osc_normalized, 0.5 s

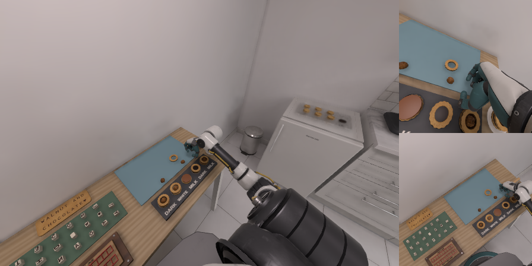R 485 -349 63, -1 24 -97, 100 6 0, 17, tips 17 24 106, 17 69 108, 6 43 74, -10 41 66, -21 39 60. Base. Camera 61 -60 661, 58 -49 -65, -64 -77 0

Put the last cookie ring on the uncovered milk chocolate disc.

[0.403, 0.357, -0.079, -0.001, 0.004, -0.175, 0.64, 0.000, 0.000, 0.000, 0.000, 0.000, 0.000, 0.000, 0.000, 0.000, 0.000, 0.000, 0.000, 0.000, 0.000, 0.000, 0.000, 0.000, 0.000]
